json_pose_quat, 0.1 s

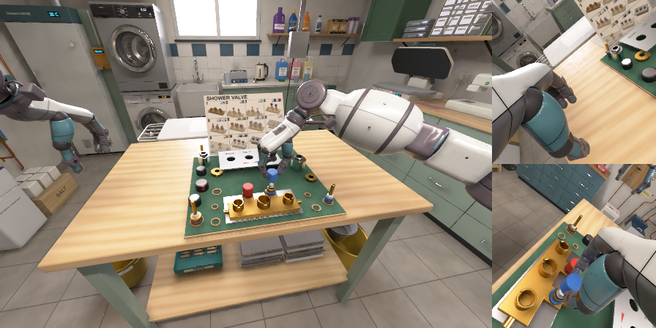R 713 -189 127, 0 0 -100, -11 99 0, 15, tips 21 34 152, 23 83 154, 9 56 79. L 722 318 236, 1 0 -100, -98 18 -1, 75, tips 21 -11 154, 30 -105 155, 6 -106 154. Base. Head -10 33. Camera 238 -16 481, 83 -14 -55, -17 -99 0
{"right": {"position": [0.713, -0.189, 0.127], "rotation": [0.001, 0.055, -0.998, 0.000], "gripper": 0.015, "thumb": [0.021, 0.034, 0.152], "index": [0.023, 0.083, 0.154], "middle": [0.009, 0.056, 0.079]}, "left": {"position": [0.722, 0.318, 0.236], "rotation": [0.001, -0.642, 0.767, -0.004], "gripper": 0.075, "thumb": [0.021, -0.011, 0.154], "index": [0.030, -0.105, 0.155], "middle": [0.006, -0.106, 0.154]}, "base": [0.000, 0.000, 0.000], "head": [-0.173, 0.577]}

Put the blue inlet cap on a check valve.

{"right": {"position": [0.714, -0.189, 0.119], "rotation": [0.002, 0.055, -0.999, -0.001], "gripper": 0.000, "thumb": [0.024, 0.058, 0.145], "index": [0.026, 0.060, 0.147]}, "left": {"position": [0.721, 0.318, 0.236], "thumb": [0.022, -0.010, 0.154], "index": [0.030, -0.106, 0.155]}, "head": [-0.173, 0.579]}
